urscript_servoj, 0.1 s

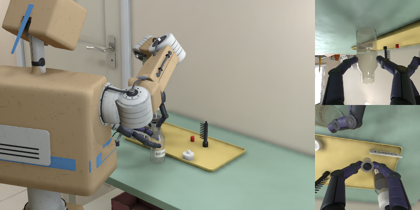R joints 113 8 -123 62 -72 32 73, 501 -199 83, 0 0 -100, 33 94 0, 19, tips 0 -19 145, 0 17 146. L joints 75 -8 -96 84 -18 -25 -7, 372 -247 75, 27 -84 -47, 95 31 0, 44, tips 0 30 146, 0 -31 146. Torso joints 417. Base. Camera -1236 -714 838, 90 26 -35, 28 -96 0
servoj([1.9752, 0.1360, -2.1488, 1.0851, -1.2596, 0.5556, 1.2749]) # right
rq_move(217) # right
set_thumb([0.000, -0.019, 0.145]) # right
set_index([0.000, 0.017, 0.146]) # right
servoj([1.3106, -0.1321, -1.6798, 1.4725, -0.3097, -0.4385, -0.1200]) # left
rq_move(165) # left
set_thumb([0.000, 0.030, 0.146]) # left
set_index([0.000, -0.031, 0.146]) # left
set_torso([0.417])
set_base([0.000, 0.000, 0.0000])

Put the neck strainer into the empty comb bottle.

servoj([2.1147, 0.1871, -2.2034, 1.2620, -1.2086, 0.6238, 1.0512]) # right
rq_move(247) # right
set_thumb([0.000, -0.009, 0.142]) # right
set_index([0.000, 0.002, 0.140]) # right
servoj([1.3104, -0.1328, -1.6801, 1.4715, -0.3099, -0.4387, -0.1202]) # left
rq_move(195) # left
set_thumb([0.000, 0.002, 0.136]) # left
set_index([0.000, 0.009, 0.130]) # left
